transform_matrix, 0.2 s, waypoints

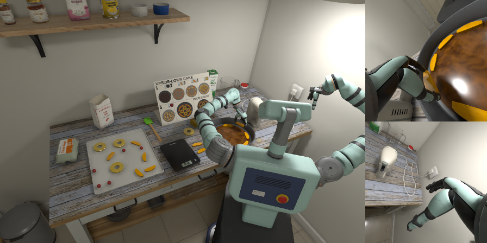R 471 -200 342, 0 0 -100, 100 0 0, 81, tips 13 -10 103, 18 89 104, 3 90 105. L 557 121 55, -1 0 -100, 46 89 -1, 39, tips 12 -4 105, 13 -74 105, 6 -38 53. Base. Camera -643 246 964, 76 17 -62, 25 -97 4
right matrix: 0.000 1.000 -0.004 0.471 1.000 0.000 -0.001 -0.200 -0.001 -0.004 -1.000 0.342; gripper: 0.081; thumb: 0.013 -0.010 0.103; index: 0.018 0.089 0.104; middle: 0.003 0.090 0.105
left matrix: -0.889 0.457 -0.010 0.557 0.457 0.889 -0.001 0.121 0.008 -0.005 -1.000 0.055; gripper: 0.039; thumb: 0.012 -0.004 0.105; index: 0.013 -0.074 0.105; middle: 0.006 -0.038 0.053
base: 0.000 0.000 0.000

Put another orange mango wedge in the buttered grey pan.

right matrix: 0.000 1.000 -0.005 0.470 1.000 0.000 -0.001 -0.199 -0.001 -0.005 -1.000 0.342
left matrix: -0.885 0.466 0.001 0.559 0.466 0.885 -0.001 0.120 -0.002 -0.001 -1.000 0.025; gripper: 0.024; thumb: 0.012 -0.012 0.105; index: 0.014 -0.067 0.105; middle: 0.006 -0.037 0.053
